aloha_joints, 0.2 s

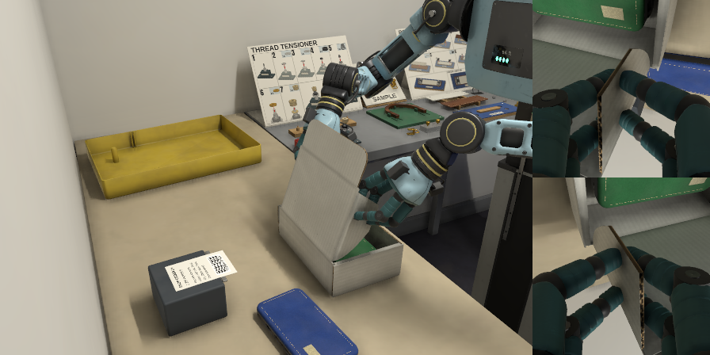R joints 2 46 -12 124 -141 65 134, 505 -230 158, 63 25 -74, 5 93 35, 0, tips 18 -6 128, 19 7 131, -19 8 132, -19 -5 130. L joints 68 32 -86 100 -131 49 155, 547 -15 158, 49 -46 -74, 31 88 -35, 0, tips 19 5 128, 19 -7 131, -19 -7 131, -19 5 129. Torso joints 804. Base. Camera 1096 487 607, -50 -74 -45, -82 57 -3
[1.191, 0.561, -1.497, 1.750, -2.291, 0.847, 2.702, 0.00, 0.019, 0.005, 0.128, 0.019, -0.007, 0.131, -0.019, -0.007, 0.131, -0.019, 0.005, 0.129, 0.040, 0.808, -0.214, 2.170, -2.454, 1.143, 2.345, 0.00, 0.018, -0.006, 0.128, 0.019, 0.007, 0.131, -0.019, 0.008, 0.132, -0.019, -0.005, 0.130, 0.804, 0.000, 0.000, 0.000]

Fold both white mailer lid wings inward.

[1.109, 0.650, -1.520, 1.831, -2.481, 0.676, 2.672, 0.00, 0.019, -0.011, 0.120, 0.019, 0.025, 0.108, -0.019, 0.026, 0.107, -0.019, -0.022, 0.111, -0.169, 0.864, -0.149, 2.213, -2.496, 0.868, 2.216, 0.00, 0.019, 0.011, 0.120, 0.019, -0.026, 0.107, -0.019, -0.027, 0.107, -0.019, 0.027, 0.109, 0.805, 0.000, 0.000, 0.000]
